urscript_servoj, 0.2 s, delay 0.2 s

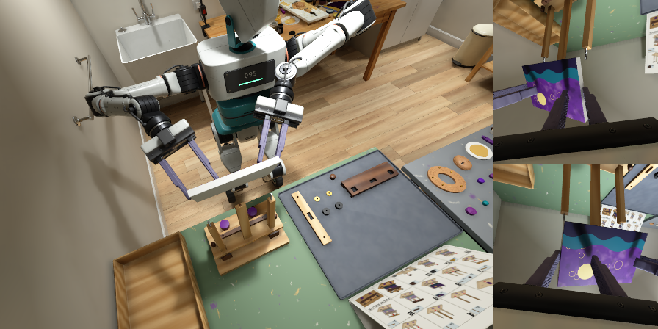R joints 122 74 -98 113 81 -46 34, 588 -280 416, 86 32 -40, -30 95 11, 69. L joints 132 17 -112 104 52 -39 104, 577 -97 415, 78 -52 -34, 46 85 -24, 32. Torso joints 327. Base. Camera 918 -229 906, -58 12 -81, 32 94 -8
servoj([2.1337, 1.2960, -1.7123, 1.9743, 1.4105, -0.7980, 0.6003]) # right
rq_move(118) # right
servoj([2.3071, 0.2982, -1.9601, 1.8199, 0.9064, -0.6780, 1.8093]) # left
rq_move(191) # left
set_torso([0.327])
set_base([0.000, 0.000, 0.0000])

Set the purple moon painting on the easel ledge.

servoj([1.9344, 1.5003, -1.8028, 2.2396, 0.8453, -0.5144, 0.9423]) # right
rq_move(123) # right
servoj([2.0675, 0.3015, -1.9632, 2.0247, 0.3310, -0.9159, 2.0719]) # left
rq_move(195) # left
set_base([0.000, 0.000, -0.0001])
